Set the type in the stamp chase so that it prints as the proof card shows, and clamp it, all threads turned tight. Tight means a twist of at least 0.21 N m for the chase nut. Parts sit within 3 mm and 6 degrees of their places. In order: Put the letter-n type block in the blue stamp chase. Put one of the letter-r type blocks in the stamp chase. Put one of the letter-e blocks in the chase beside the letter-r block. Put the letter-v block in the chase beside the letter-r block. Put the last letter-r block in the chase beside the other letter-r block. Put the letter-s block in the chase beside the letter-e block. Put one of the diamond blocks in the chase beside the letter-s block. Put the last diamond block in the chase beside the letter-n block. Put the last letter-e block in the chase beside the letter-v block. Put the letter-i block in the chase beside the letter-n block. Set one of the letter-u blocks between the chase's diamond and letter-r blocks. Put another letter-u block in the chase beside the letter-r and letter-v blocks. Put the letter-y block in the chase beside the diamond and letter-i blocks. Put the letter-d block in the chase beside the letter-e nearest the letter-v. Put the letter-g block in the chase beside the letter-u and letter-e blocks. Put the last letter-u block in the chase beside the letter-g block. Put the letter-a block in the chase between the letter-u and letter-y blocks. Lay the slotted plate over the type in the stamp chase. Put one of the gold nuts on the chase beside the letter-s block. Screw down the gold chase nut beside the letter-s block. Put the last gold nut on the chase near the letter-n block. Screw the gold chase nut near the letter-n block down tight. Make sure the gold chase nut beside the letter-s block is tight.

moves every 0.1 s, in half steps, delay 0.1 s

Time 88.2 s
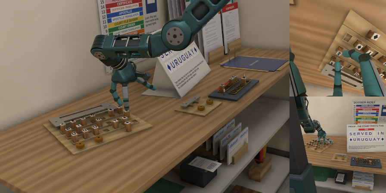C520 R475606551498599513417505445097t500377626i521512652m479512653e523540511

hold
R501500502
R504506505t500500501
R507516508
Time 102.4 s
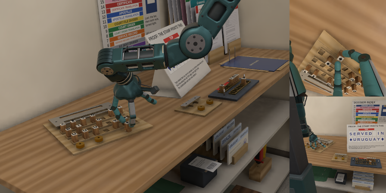C520 R479612525495599512429505430095t500379628i520512653m480512653e533543497

Rt500498498
R500502500t500498498
Rt500499499
Rt500500501
hold
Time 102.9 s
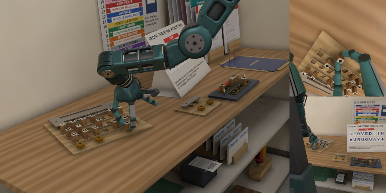C520 R479614525495599512429505430097t500377626i520512653m480512653e533543497

hold
Ri497498501m504498500
R500500500i493496497m507496497
Ri493496497m507496497
Ri493496497m507496497
Ri493496497m507496497
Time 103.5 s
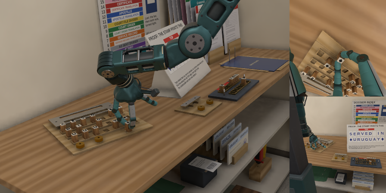C520 R479614525495599512429505430089t500377626i516509651m485509651e533542497

Rt500499499
hold
Rm506497497
Rt500501501
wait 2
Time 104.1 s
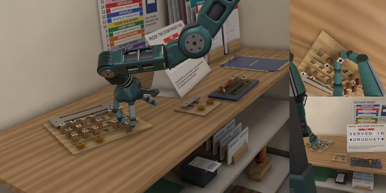C520 R479614525495599512429505430088t500377626i515509651m486508651e533542497

R500470500
R503444507
R515440541502502493500
R534456581505502485500
